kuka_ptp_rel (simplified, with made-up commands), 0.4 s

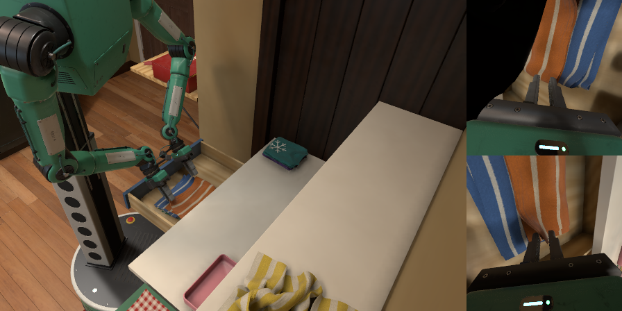R joints -12 -3 -58 65 -57 -67 18, 248 23 735, 57 -26 -78, 71 -33 63, 17. L joints 24 39 -109 86 -47 -42 20, 309 174 750, 58 -33 -74, -63 39 -67, 18. Torso joints 924. Base. Camera 649 -884 1812, -12 75 -66, 98 18 3

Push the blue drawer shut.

R: PTP_REL {A1 -3.86, A2 1.25, A3 -0.01, A4 9.79, A5 2.33, A6 -3.70, A7 -6.54}
R: GRIP(23.2)
L: PTP_REL {A1 1.86, A2 4.97, A3 -1.87, A4 10.00, A5 7.05, A6 -2.82, A7 -7.23}
L: GRIP(20.6)
